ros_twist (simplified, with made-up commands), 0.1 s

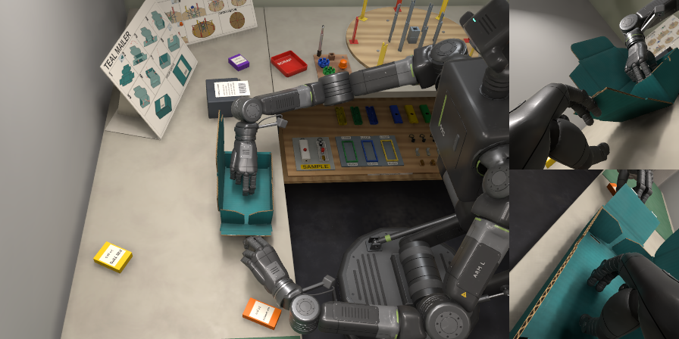R 606 -63 778, 6 1 -100, 4 100 1, 40, tips 13 21 124, 24 77 126, 6 77 126, -10 40 66, -21 39 60. L 603 200 813, 43 -64 -64, -33 55 -77, 35, tips 15 -23 124, 25 -76 125, 6 -71 125, -10 -40 66, -22 -39 59. Base. Camera 663 888 1922, -5 -66 -75, -100 5 2

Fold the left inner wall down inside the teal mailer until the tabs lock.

right_twist: {linear: {x: 0.000, y: 0.000, z: 0.000}, angular: {x: 0.00, y: 0.00, z: 0.00}}
right_gripper: {position: 0.046}
right_thumb: {thumb_x: 0.001, thumb_y: -0.016, thumb_z: 0.007}
right_index: {index_x: 0.000, index_y: 0.000, index_z: 0.000}
right_middle: {middle_x: 0.000, middle_y: 0.000, middle_z: 0.000}
right_ring: {ring_x: 0.000, ring_y: 0.000, ring_z: 0.000}
right_little: {little_x: 0.000, little_y: 0.000, little_z: 0.000}
left_twist: {linear: {x: 0.001, y: -0.021, z: 0.030}, angular: {x: 0.02, y: -0.08, z: -0.10}}
left_gripper: {position: 0.040}
left_thumb: {thumb_x: 0.000, thumb_y: 0.000, thumb_z: 0.000}
left_index: {index_x: -0.007, index_y: 0.049, index_z: -0.003}
left_middle: {middle_x: 0.000, middle_y: 0.000, middle_z: 0.000}
left_ring: {ring_x: 0.000, ring_y: 0.000, ring_z: 0.000}
left_little: {little_x: 0.000, little_y: 0.000, little_z: 0.000}
cmd_vel: {linear: {x: 0.000, y: 0.000}, angular: {z: 0.00}}
